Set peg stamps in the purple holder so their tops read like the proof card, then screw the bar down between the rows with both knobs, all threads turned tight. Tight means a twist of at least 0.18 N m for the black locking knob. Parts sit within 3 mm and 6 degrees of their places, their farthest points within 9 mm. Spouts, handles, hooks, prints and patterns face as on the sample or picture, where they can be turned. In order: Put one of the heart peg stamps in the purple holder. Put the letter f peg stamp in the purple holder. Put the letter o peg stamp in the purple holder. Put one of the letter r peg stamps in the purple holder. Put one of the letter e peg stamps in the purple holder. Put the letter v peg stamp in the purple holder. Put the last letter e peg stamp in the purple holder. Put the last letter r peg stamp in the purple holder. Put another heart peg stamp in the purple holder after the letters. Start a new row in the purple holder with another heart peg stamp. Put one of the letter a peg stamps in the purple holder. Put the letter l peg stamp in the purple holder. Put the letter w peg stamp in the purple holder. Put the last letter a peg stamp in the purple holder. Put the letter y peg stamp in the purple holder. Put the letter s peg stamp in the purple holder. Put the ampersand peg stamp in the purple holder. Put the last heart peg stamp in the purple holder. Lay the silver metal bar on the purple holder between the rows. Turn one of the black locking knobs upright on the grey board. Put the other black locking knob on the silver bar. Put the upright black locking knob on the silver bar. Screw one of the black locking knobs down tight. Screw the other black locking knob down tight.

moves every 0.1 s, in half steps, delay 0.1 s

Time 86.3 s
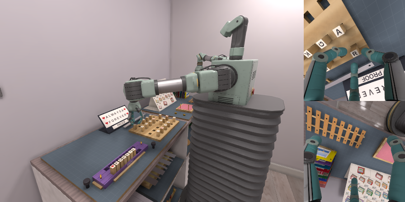C516 R627555635500600500436500423142t500418647i571541647m429541647e659507573 L467603470500600500444500417036t500526646i523486647m477487646e480533401

hold
hold
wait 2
L499512498500502500500t500496501i495503500m503502501
L499524498
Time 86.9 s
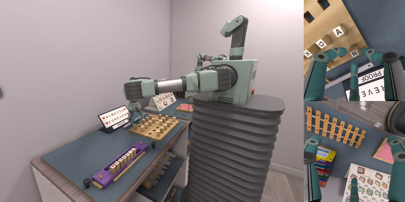C516 R627555635500600500436500423142t500418647i571541647m429541647e659507573 L467603470500600500444500417036t500526646i523487647m477487646e480533401

L499532498t500495500i495503500m504502500
L501528497t500494500i495503500m505503500
L501518497t500494500i495503500m505503500
Lt500495500i495503500m505503500
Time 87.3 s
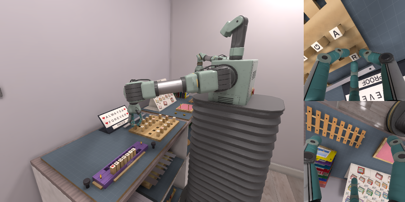C516 R627555635500600500436500423142t500418647i571541647m429541647e659507573 L467607470500600500444500417024t500519647i517490647m482489647e481535401

Lt500494500i495503500m505503500
L501494497t500494499i499501499m501500499
L501474497t500497498i495503497m505503497
L500444496500502500500t500495496i490506494m510506494
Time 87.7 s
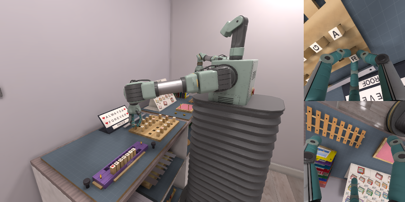C516 R627555635500600500436500423142t500418647i571541647m429541647e659507573 L467608470500600500444500417017t500514647i515492648m484491648e481535401

L500408488500512500500t500496497i489506494m511506494
L503386477500528500500i490504495m510504495
L509396456500556500500m510503496
L511422436498582501500i490503496
